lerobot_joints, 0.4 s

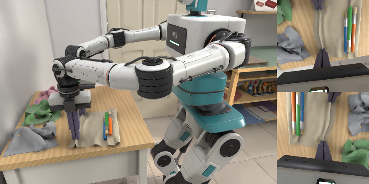R joints 83 6 -88 61 -97 88 -30, 545 -15 824, 0 0 -100, 100 -7 0, 2. L joints 84 25 -89 70 85 -87 -47, 562 154 824, 0 0 -100, -100 4 0, 2. Torso joints 305. Base. Camera 471 790 1270, -19 -89 -41, -98 21 0
{"right_j1.pos": 83.3, "right_j2.pos": 5.6, "right_j3.pos": -87.7, "right_j4.pos": 61.2, "right_j5.pos": -96.8, "right_j6.pos": 88.1, "right_j7.pos": -30.3, "right_grip.pos": 2, "left_j1.pos": 84.1, "left_j2.pos": 24.9, "left_j3.pos": -88.8, "left_j4.pos": 70.4, "left_j5.pos": 85.3, "left_j6.pos": -87.1, "left_j7.pos": -46.5, "left_grip.pos": 2, "t1.pos": 305.3, "forward.pos": 0.0, "left.pos": 0.0, "turn_left.pos": 0.0}

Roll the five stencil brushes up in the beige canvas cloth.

{"right_j1.pos": 85.9, "right_j2.pos": 5.7, "right_j3.pos": -86.4, "right_j4.pos": 62.2, "right_j5.pos": -95.2, "right_j6.pos": 91.0, "right_j7.pos": -30.2, "right_grip.pos": 0, "left_j1.pos": 86.6, "left_j2.pos": 26.1, "left_j3.pos": -87.2, "left_j4.pos": 72.9, "left_j5.pos": 86.5, "left_j6.pos": -90.3, "left_j7.pos": -46.6, "left_grip.pos": 0, "t1.pos": 305.6, "forward.pos": -0.1, "left.pos": 0.0, "turn_left.pos": 0.0}
